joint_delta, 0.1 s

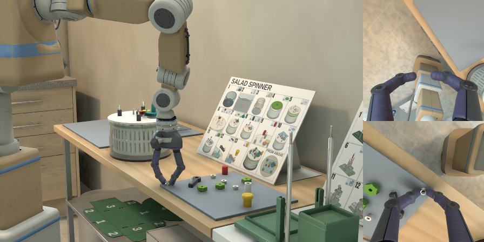R joints 75 89 -136 109 -30 -17 12, 132 -513 25, 0 0 -100, 3 100 0, 10, tips 0 -14 147, 0 13 147. L joints 106 5 -121 62 -73 28 -105, 481 176 252, -2 1 -100, 32 -95 -2, 26, tips 0 22 130, 0 -21 130. Torso joints 635. Base. Camera -1157 -1172 500, 88 42 -21, 43 -90 -1

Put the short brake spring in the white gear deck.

R500500500500501500500490t500505497i500492496 L500500500500500500500501t500501499i500500500
